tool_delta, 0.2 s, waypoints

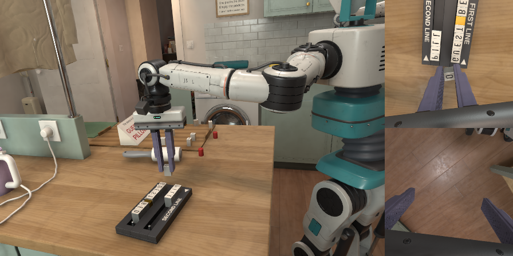R 700 259 1364, 0 100 0, -89 0 -46, 128. L -99 345 663, 1 100 1, -99 1 15, 19. Base. Camera 433, -3 34 94, 100 8 0

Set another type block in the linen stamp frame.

R500500500 L555494504499501518481 B500500500
